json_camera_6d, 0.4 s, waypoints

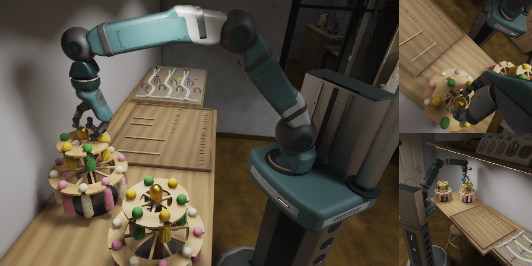R -316 -10 731, -65 62 44, 76 59 27, 22, tips 15 21 125, 16 72 125, 7 43 74. Base. Camera 658, 6 -86 -51
{"arm": {"position": [-0.316, -0.010, 0.731], "rotation": [0.093, -0.508, 0.856, 0.758, 0.594, 0.270], "gripper": 0.022, "thumb": [0.015, 0.021, 0.125], "index": [0.016, 0.072, 0.125], "middle": [0.007, 0.043, 0.074]}, "base": [0.000, 0.000, 0.000]}

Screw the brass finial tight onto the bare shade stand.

{"arm": {"position": [-0.316, -0.010, 0.731], "rotation": [0.095, -0.508, 0.856, 0.758, 0.595, 0.268], "gripper": 0.013, "thumb": [0.015, 0.026, 0.125], "index": [0.015, 0.065, 0.125], "middle": [0.007, 0.043, 0.074]}, "base": [0.000, 0.000, -0.001]}
